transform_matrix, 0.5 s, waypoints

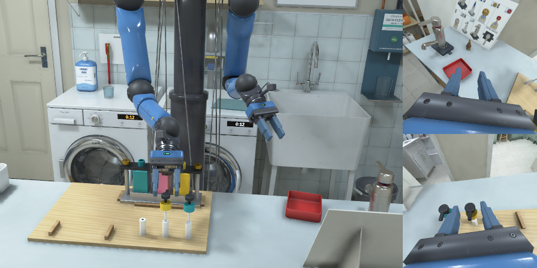R 684 22 150, 86 11 -51, 13 -99 0, 48. L 412 337 232, 69 44 -57, 53 -85 -1, 39. Base. Camera 1687 179 698, -93 -6 -35, -8 100 3
right matrix: 0.503 0.126 0.855 0.684 0.063 -0.992 0.109 0.022 0.862 -0.001 -0.507 0.150; gripper: 0.048
left matrix: 0.486 0.532 0.693 0.412 0.301 -0.847 0.439 0.337 0.820 -0.005 -0.572 0.232; gripper: 0.039
base: 0.000 0.000 0.000

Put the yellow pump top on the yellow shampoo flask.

right matrix: 0.503 0.126 0.855 0.699 0.063 -0.992 0.109 0.024 0.862 -0.001 -0.507 0.120
left matrix: 0.490 0.534 0.689 0.412 0.311 -0.846 0.434 0.337 0.814 0.002 -0.581 0.232
base: -0.001 0.000 0.000
